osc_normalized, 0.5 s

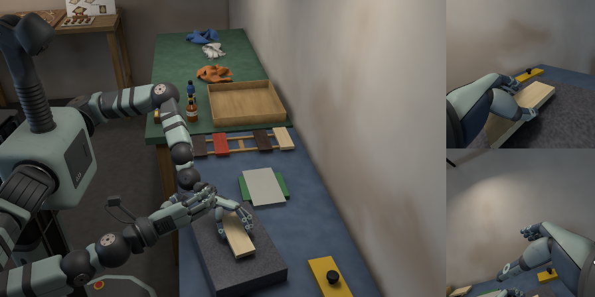R 504 -241 314, 36 92 -13, 87 -28 42, 81, tips 13 -10 103, 18 89 104, 3 90 105, -11 90 102. L 590 -143 88, 24 -62 -75, -96 -6 -25, 58, tips 16 -12 105, 18 -82 106, 3 -83 105, -11 -71 103. Base. Camera 633 -869 874, -7 82 -57, 100 6 -3

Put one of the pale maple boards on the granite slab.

[0.000, 0.000, 0.000, 0.000, 0.000, 0.000, -1.00, 0.000, 0.000, 0.000, 0.000, 0.000, 0.000, 0.000, 0.000, 0.000, 0.000, 0.000, 0.000, -0.036, -0.004, -0.076, -0.038, 0.014, -0.014, -0.07, 0.000, 0.000, 0.000, 0.000, 0.000, 0.000, 0.000, 0.000, 0.000, 0.000, 0.000, 0.000, 0.000, 0.000, 0.000]
